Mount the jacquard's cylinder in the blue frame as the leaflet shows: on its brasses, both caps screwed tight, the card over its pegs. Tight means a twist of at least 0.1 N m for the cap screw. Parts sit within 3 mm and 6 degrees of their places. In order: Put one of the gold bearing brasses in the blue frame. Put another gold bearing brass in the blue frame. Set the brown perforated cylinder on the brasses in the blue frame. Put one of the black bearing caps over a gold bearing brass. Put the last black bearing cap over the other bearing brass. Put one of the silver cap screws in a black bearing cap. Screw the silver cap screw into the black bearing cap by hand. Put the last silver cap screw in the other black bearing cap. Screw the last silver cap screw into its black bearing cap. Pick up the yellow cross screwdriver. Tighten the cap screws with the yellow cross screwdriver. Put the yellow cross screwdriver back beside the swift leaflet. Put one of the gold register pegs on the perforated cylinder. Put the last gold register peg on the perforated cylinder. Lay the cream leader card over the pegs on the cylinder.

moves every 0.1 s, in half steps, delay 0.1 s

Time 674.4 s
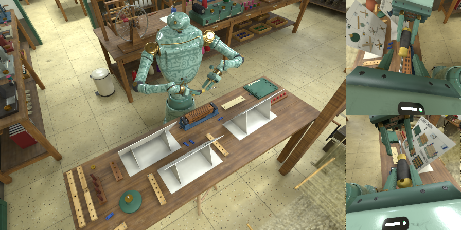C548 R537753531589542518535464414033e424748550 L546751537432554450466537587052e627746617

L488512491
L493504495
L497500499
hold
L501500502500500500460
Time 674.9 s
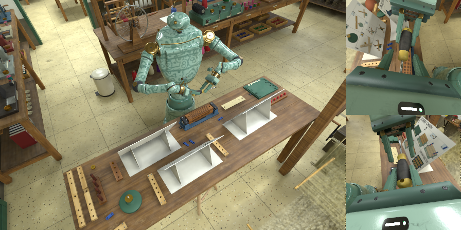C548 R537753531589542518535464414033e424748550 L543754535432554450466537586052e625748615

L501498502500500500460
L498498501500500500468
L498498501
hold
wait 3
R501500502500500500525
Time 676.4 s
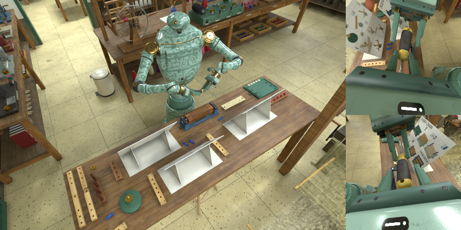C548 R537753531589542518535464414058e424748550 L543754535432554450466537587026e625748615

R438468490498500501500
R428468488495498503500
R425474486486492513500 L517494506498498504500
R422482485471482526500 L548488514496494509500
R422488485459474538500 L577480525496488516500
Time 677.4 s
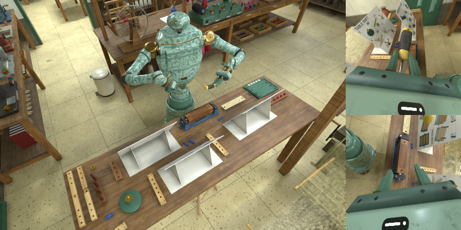C548 R501745524561579510569453446058e407726550 L568748542431538438449534579026e635745640

R415490478453472543500 L607472533493484523500e506480589
R414488476453472543500 L606472535493484523500e497486583
R413488474454472545500 L607478540495482519500e491492577
R416486475454474545500 L608484541503480510500e492484570
R419486476455474542500 L608486541513478502500e493478560
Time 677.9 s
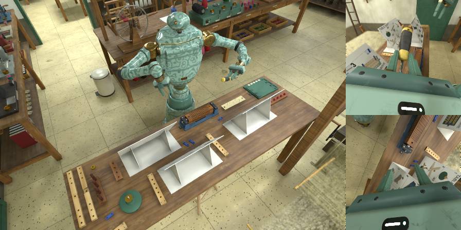C548 R479742518529594484593469483058e401717553 L596741552436522426431527567026e636740664

R423486475459476540500 L605488545520476498500e492480553
R438488481466480534500 L605494550521474497500e490484547
R457490486475486524500 L607496553523474496500
R477494493485492514500 L608496555523474496500
R491496496 L607494556523474496500
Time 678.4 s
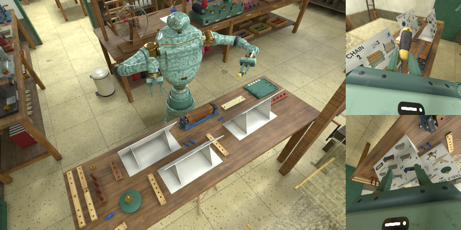C548 R462739512506589456600497507058e395716558 L624739564454534418418519554026e634736677

R497498499 L608494558523474496500
L607492560523474496500
L602490561521472500500
L594488558516468504500
L591486556511464507500
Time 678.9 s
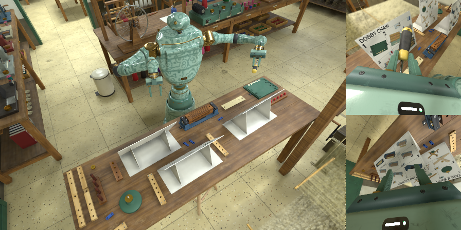C548 R461739512504588453600499508058e394715559 L652737579474551418408513537026e632733683

L588484555509462511500
L584482557507462512500
L578482554508464509500e496486514
L564486546507470508500
L544490532504478507500
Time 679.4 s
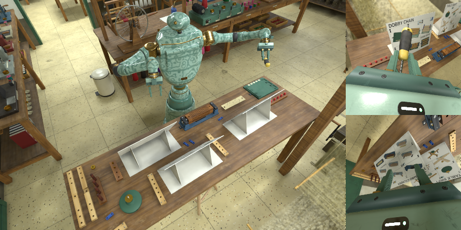C548 R461739512504588453600499508058e394715559 L673733593495557418400503508026e631731686

L525494520502488503500
hold
hold
hold
hold
B502500496
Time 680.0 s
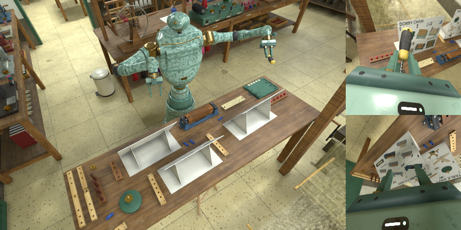C548 R461739512504588453600499508058e394715559 L680731598502558419400500498026e631730687

B505501488
B509502480
B513503471
B516503463
B519504455
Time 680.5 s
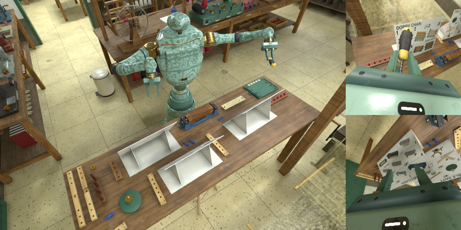C548 R456739511502588453600499503058e391715561 L678731586498558419400500503026e635730677

B523504448
B526504441
B528505436
B530505432
B532505426
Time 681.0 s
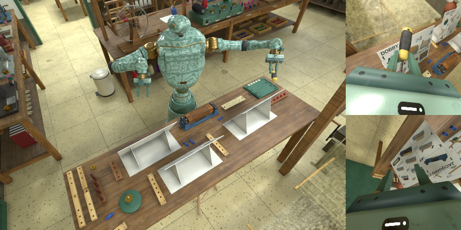C548 R436739511493588454599499483058e382715573 L669732542482558421402500522026e643730640

B534505423
B535506421
B535506421
B535505420
B535505420
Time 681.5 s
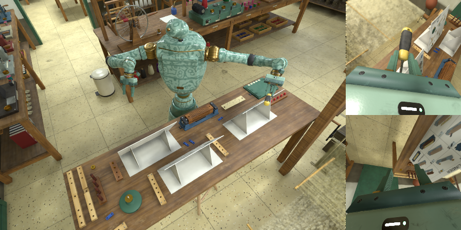C548 R408739518480588457590499457058e373715593 L640732483461558429412500548026e643730585

B535505422
B534505423
B532505427
B530505432
B528505437
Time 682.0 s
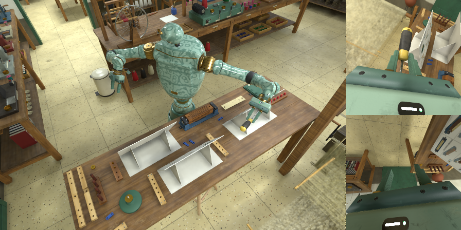C548 R383739533469588465575499434058e370715614 L596732435443559442429500571026e627730532

B525505444
B522504450
B519503457
B515503465
B511502473
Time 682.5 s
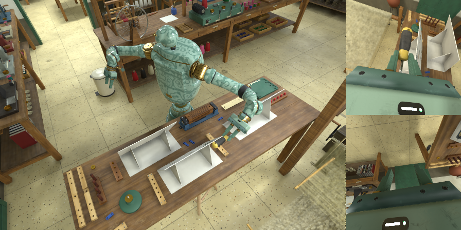C548 R368739547463588471560499420058e372715629 L558732409433559455444500583026e607730498

B508502482
B504501491
hold
hold
hold
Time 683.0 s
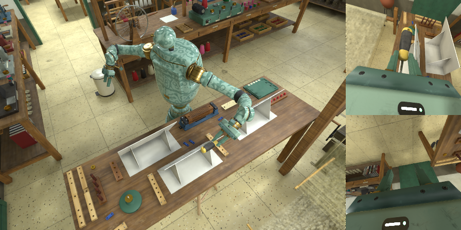C548 R365739552461588474555499417058e373715634 L546732403430558459449500586026e600730489

L500500500
hold
hold
L502502499
L507524484
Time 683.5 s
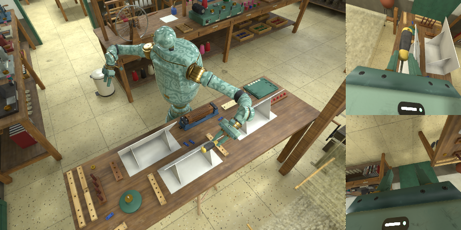C548 R365739552461588473556499417058e373715633 L546732403430558459449500586026e600730489

L515550466498500501500
L520574456498498504500
L522586455498498504500
L518594467
L511596480
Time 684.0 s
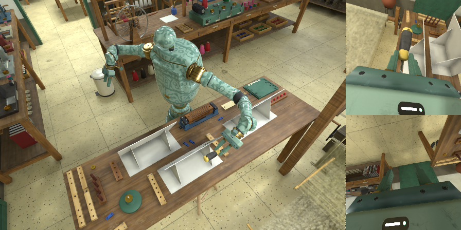C548 R365739552461588473556499417058e373715633 L550746395429557458449500586026e598732487

L507598492
L504598500
L503598501
L503598501
L503594501
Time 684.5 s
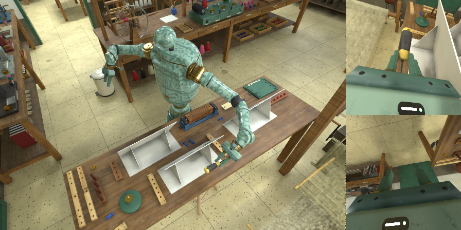C548 R365739552461588473556499417058e373715633 L551771393429556458449500586026e596739487

L502590503
L500580504
L501572506
L501564506
L500562507
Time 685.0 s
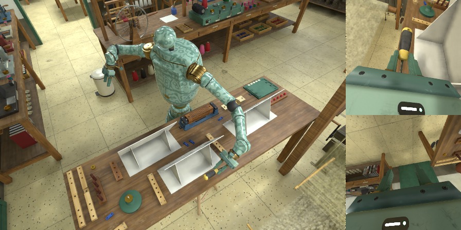C548 R365739552461588473556499417058e373715634 L551794393429556458449500586026e590748487

L500550507
L499534505
L499516503
hold
hold
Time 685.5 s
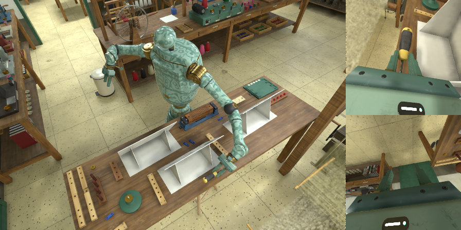C548 R365739552461588473556499417058e373715634 L550805394429556458449500586026e586753486

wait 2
L493512500
L484528500
L479538500498498501500
L479536500
L481534499
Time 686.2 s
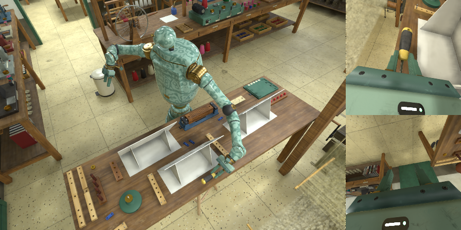C548 R365739552461588473556499417058e373715633 L548810394429556458449500586026e584755486

L485528497
L487524498
L490518499
L496510500
hold
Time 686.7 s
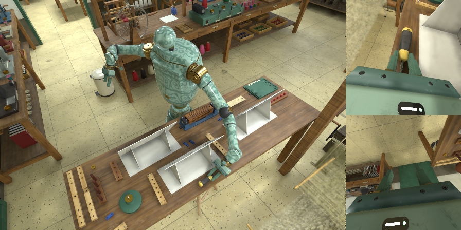C548 R365739552461588473556499417058e373715633 L543818394429556457449500586026e578759484

hold
hold
L500500500
L499502498
L499506498502500499500
L497508499
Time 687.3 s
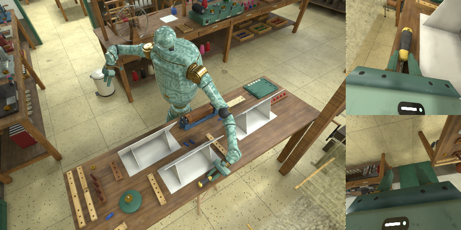C548 R365739552461588473556499417058e373715634 L543819394429556457449500586026e577759483

L497506499
L500508500
L500508500
L500508500
L500506500
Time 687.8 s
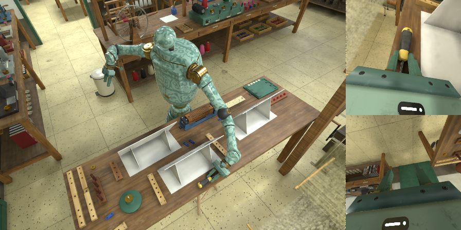C548 R365739552461588473556499417058e373715634 L543821393429557458449500586026e575760482

hold
L500498500
hold
hold
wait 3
L500500500500500500524
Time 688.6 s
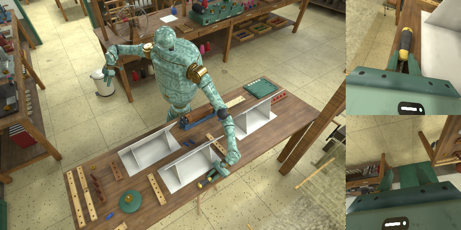C548 R365739552461588473556499417058e373715634 L543822393429557458449500586026e575760482

hold
hold
hold
L504490502
L512472505
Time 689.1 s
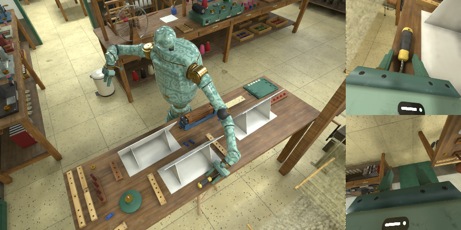C548 R365739552461588473556499417058e373715633 L543822393429557458449500586050e575760482

L516452504
L515440503
L513430499
L513418495
L510410494500502500500
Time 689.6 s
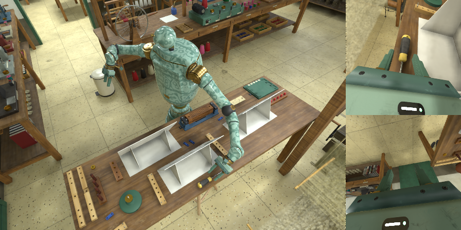C548 R365739552461588473556499417058e373715634 L546810394430557457448500586050e584754485

L507404496
L503398498
L500392500e530456503
L497390499e524460505
L497388499
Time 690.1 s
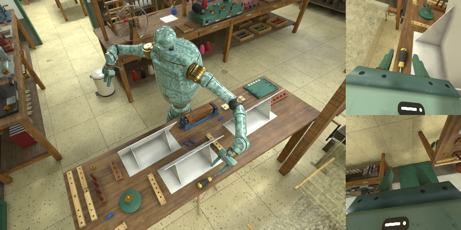C548 R365739552461588473556499417058e373715634 L548784393430557458449500586050e594742487

L498388501
L498388501
L498390501
L496388500
L484396509502502499500
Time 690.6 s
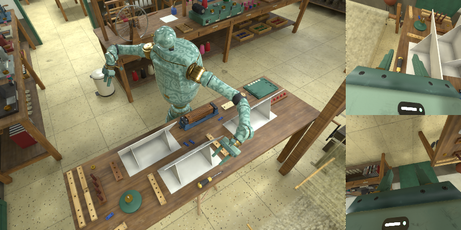C548 R365739552461588473556499417058e373715634 L548755393430557458449500586050e598732486

L461410525501506495500
L438436541504508491500
L420468554506510487500
L410490560507512484500
L409500562507514484500
